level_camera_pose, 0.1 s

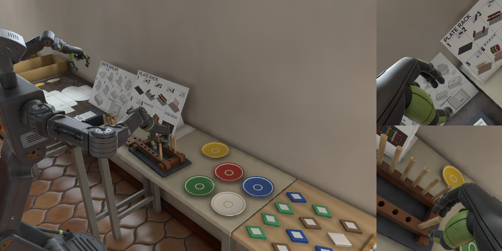R -159 866 1358, -1 100 0, 77 1 64, 27, tips 15 25 125, 23 66 125, 7 67 125, -10 42 61, -22 40 56. L -608 652 1844, 16 98 8, -86 18 -48, 44, tips 15 -17 124, 24 -76 126, 6 -76 125, -10 -40 66, -22 -39 59. Base. Camera 998, -2 49 87, 100 3 0
R460717589499600500577501564027t500500500i500500500m500500500r500500500l500500500 L348663711516598508414518452044t500500500i500500500m500500500r500500500l500500500 B500500500

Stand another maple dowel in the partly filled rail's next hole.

R459711591499600500577500564037t500496499i500506500m500506499r500499504l501499503 Li500500499l501500500
